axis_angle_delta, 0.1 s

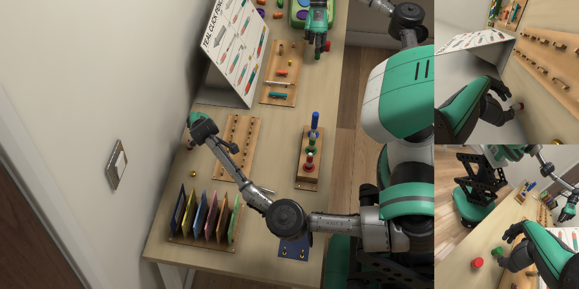R 361 -581 64, 0 0 -100, -9 100 0, 36, tips 15 21 124, 24 72 125, 7 72 125, -10 41 66, -21 39 59. L 702 -97 62, 49 -5 -87, 11 99 0, 25, tips 15 -27 124, 24 -67 125, 6 -66 125, -10 -41 66, -21 -39 60. Base. Camera 352 859 1298, 18 -60 -78, -98 -21 -6

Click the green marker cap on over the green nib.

right position: 0.1 -0.1 -1.1; gripper: 2.6; thumb: 0.0 0.5 0.0; index: 0.0 -0.5 0.0; middle: 0.0 -0.5 0.0; ring: 0.0 0.0 -0.1; little: 0.0 0.0 0.0
left position: 0.0 0.0 0.0; gripper: 2.4; thumb: 0.0 0.0 0.0; index: 0.0 0.0 0.0; middle: 0.0 0.0 0.0; ring: 0.0 0.0 0.0; little: 0.0 0.0 0.0
base: 0.0 0.0 0.0
